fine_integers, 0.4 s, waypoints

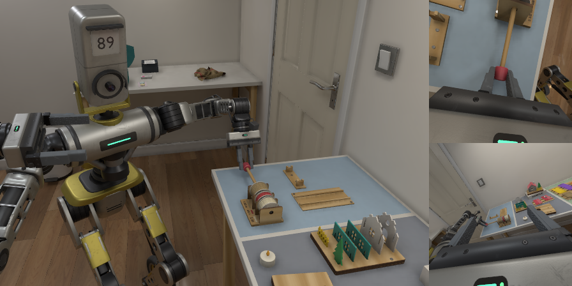R 385 -176 355, 40 92 -7, 89 -40 -20, 110. L 300 363 43, 42 -22 -88, -46 -89 0, 24. Base. Camera 997 -334 626, -70 56 -45, 63 78 -1
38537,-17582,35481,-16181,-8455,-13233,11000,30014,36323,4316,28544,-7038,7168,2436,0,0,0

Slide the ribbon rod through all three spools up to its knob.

38538,-17586,35480,-16182,-8453,-13232,11000,35872,33142,4365,28547,-7042,7125,1278,8,-4,-3
